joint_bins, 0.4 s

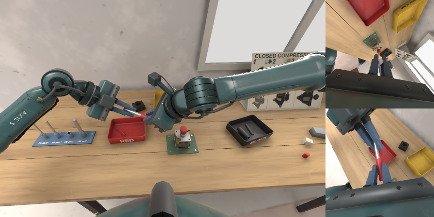R joints 104 30 -107 122 -120 42 37, 423 44 205, 39 58 -71, 91 -36 20, 14. L joints 45 48 -37 115 -92 71 -78, 453 108 203, 20 -71 -67, 71 -36 60, 10. Torso joints 389. Base. Head 0 42. Camera 113 0 524, 74 0 -67, 0 -100 0

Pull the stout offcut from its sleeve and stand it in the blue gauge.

127 149 122 143 123 124 123 1 127 140 139 116 146 133 106 0 129 128 128 128 128 128
